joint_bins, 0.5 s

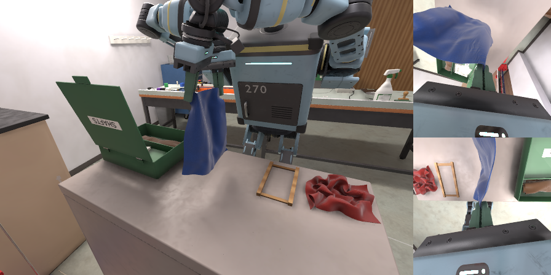R joints 152 37 -103 125 116 -76 73, 371 -104 279, 7 10 -99, 20 -98 -9, 2. L joints 139 -5 -103 51 128 -81 155, 558 -97 311, -3 -28 -96, 98 17 -8, 2. Torso joints 418. Base. Camera 943 169 420, -78 -45 -44, -48 88 -5

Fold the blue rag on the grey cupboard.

132 121 130 114 145 106 151 1 124 128 127 132 129 142 153 5 128 128 128 128
